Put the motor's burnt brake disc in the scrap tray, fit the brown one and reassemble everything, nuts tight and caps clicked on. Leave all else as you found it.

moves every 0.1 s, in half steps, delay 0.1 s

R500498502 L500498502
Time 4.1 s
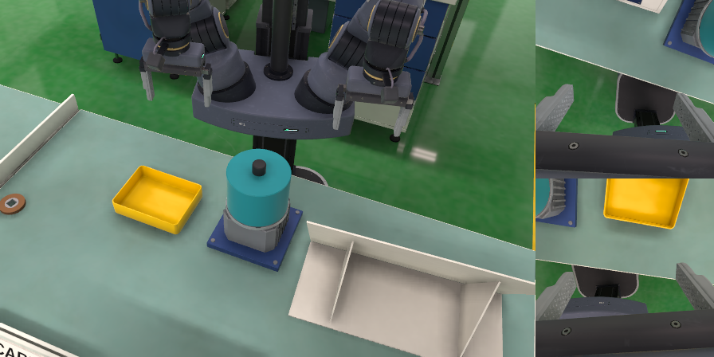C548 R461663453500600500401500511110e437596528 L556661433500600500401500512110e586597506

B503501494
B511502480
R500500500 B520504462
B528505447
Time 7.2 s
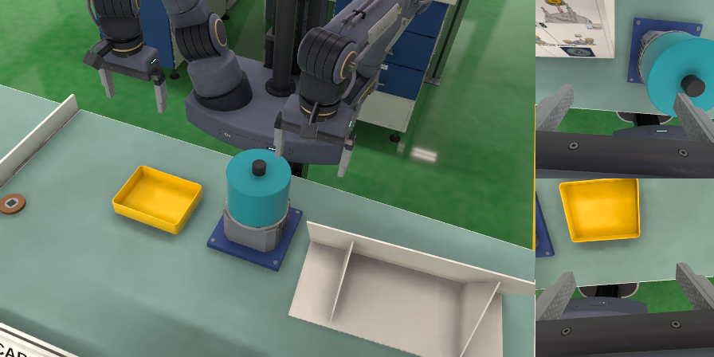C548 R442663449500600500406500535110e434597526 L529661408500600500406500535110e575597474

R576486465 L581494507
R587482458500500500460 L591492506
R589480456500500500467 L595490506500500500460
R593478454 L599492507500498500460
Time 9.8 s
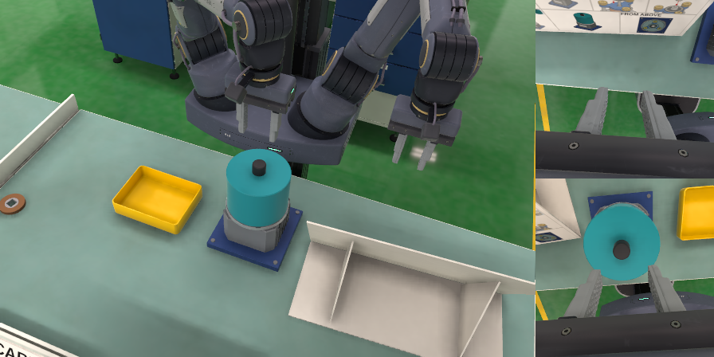C548 R503653418500600500406500535050e463607485 L573661411500600500406500535036e585596488

R504574502
R504582502
R502576502
R500560502
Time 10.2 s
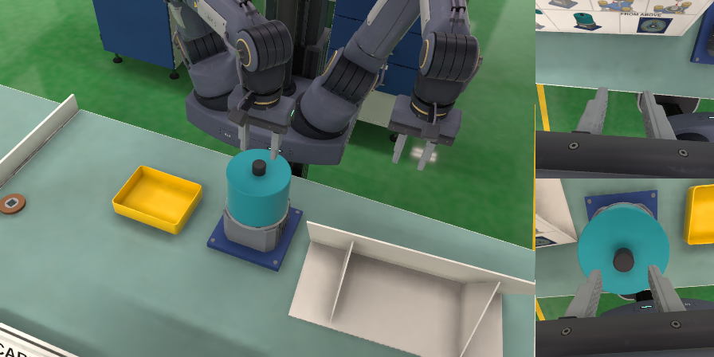C548 R504666418500600501406500535050e462608484 L573661411500600500406500535036e585596488

R500538502
R498522502
R498508502
hold
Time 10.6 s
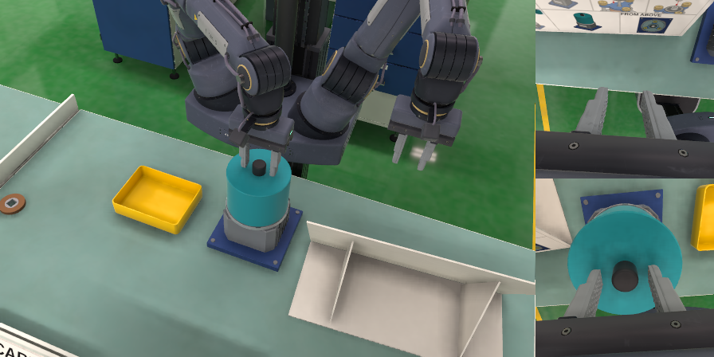C548 R504676418500600500406500535050e461609483 L573661411500600500406500535036e585596488

hold
R498498504500498500460
R498498504500498500460
R498498502500500500460
R500498502
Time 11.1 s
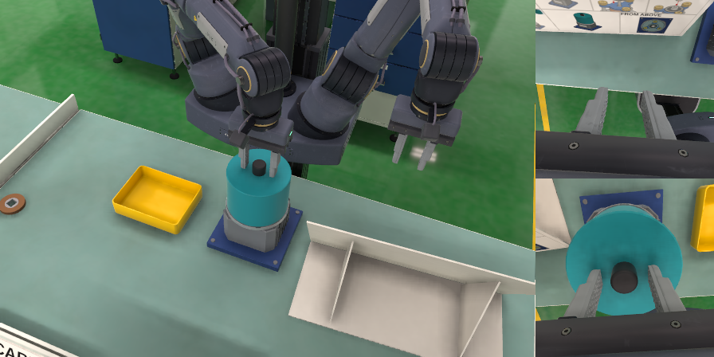C548 R504676418500600501406500534050e461609483 L573661411500600500406500535036e585596488

hold
R498498504498500500463
R498498502
hold
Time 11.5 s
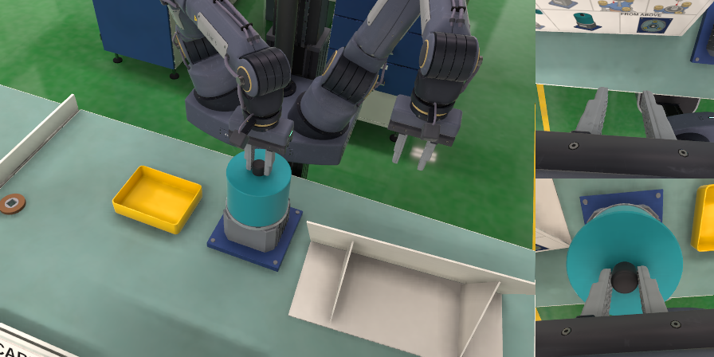C548 R504676418500600500406500535027e461609483 L573661411500600500406500535036e585596488

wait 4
R498488502
R498474502
R498452504e498500500 L498496504
R500442504e500500502 L494498504
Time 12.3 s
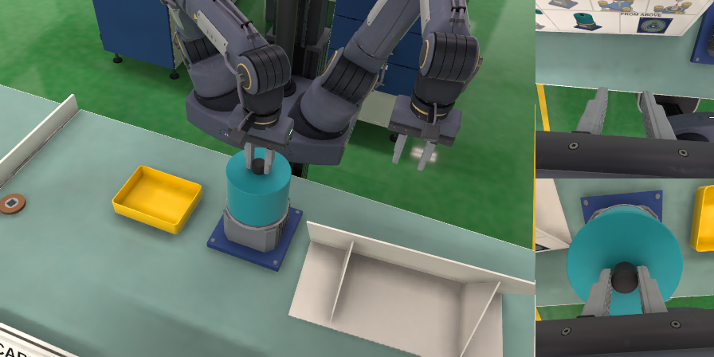C548 R503673418500600500406500535027e461608484 L573661411500600500406500535036e585596488

R498432502e506498502 L476498506
R500424502e512496501 L454500507
R500420502e516498501 L431500511
R492424505 L417502512
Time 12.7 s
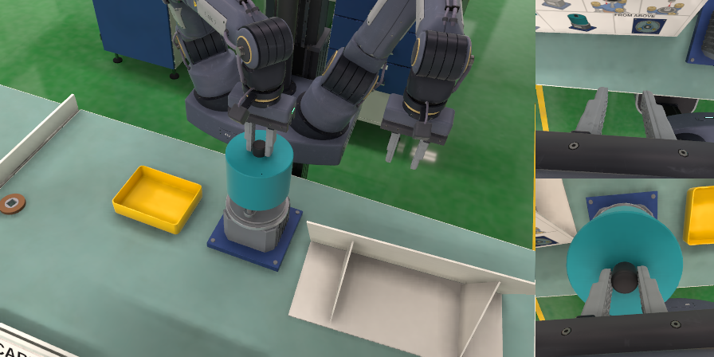C548 R504659418500600500406500535027e463608484 L567661411500600500406500535036e584596488

R463448519 L405504512
R430476533 L397506513
R407502544 L397508515
R399510549 L397510515
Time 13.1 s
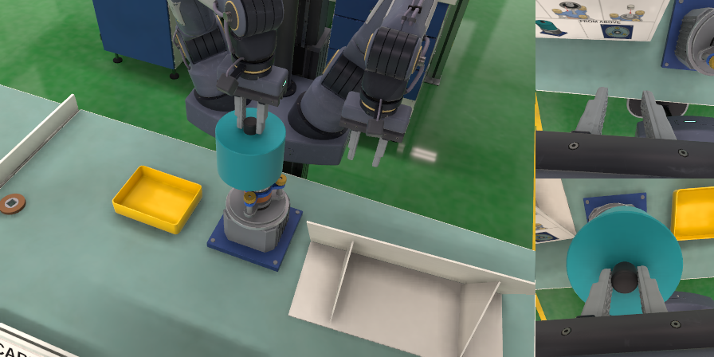C548 R494650422500600500406500535027e455603492 L547662413500600500406500535036e581596483

R399516549 L397510513
R401518547 L399512513
R399522547 L397514513
R399522549 L399516513
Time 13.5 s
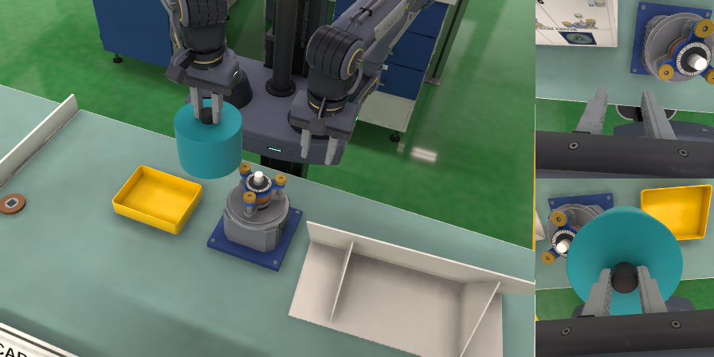C548 R473654431500600500406500535027e442599506 L526665416500600500406500535036e574596474

R401524549 L409518512
R401526547 L421520511
R401528547 L442522508
R403530547 L462522507
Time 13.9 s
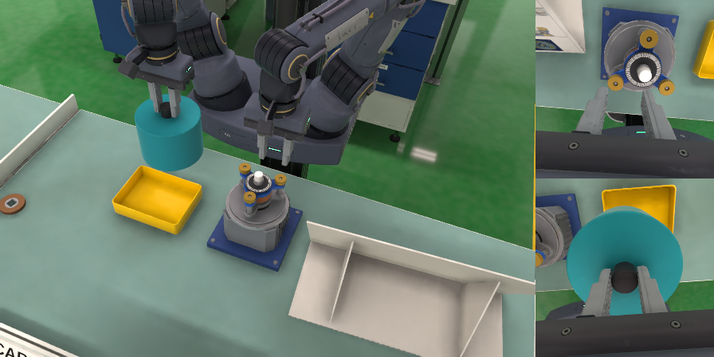C548 R452660441500600500406500535027e435597519 L507669418500600500406500535036e565597468

R403532547 L482514505
R405534546 L494504502
R405538544
R407542544
